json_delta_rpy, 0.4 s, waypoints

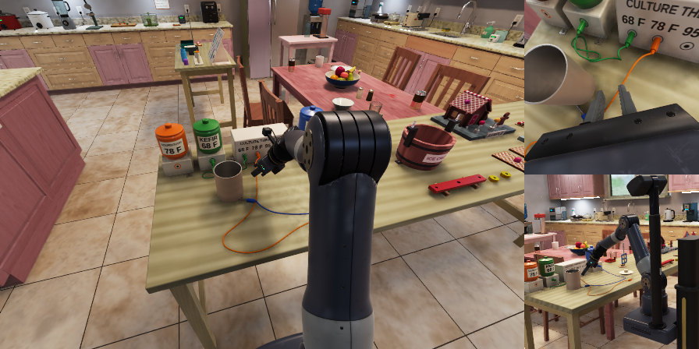R 644 -8 75, 49 38 -78, 63 -78 2, 27. Base. Head -14 40. Camera 24 132 588, 74 -19 -64, -24 -97 0

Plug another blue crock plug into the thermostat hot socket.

{"arm": {"position": {"x": -81.4, "y": 27.7, "z": -15.7}, "rotation": {"roll": 1.6, "pitch": -1.4, "yaw": 28.2}}, "base": {"forward": -0.1, "left": 0.0, "turn_left": 0.0}, "head": {"pan": -0.1, "tilt": 0.0}}
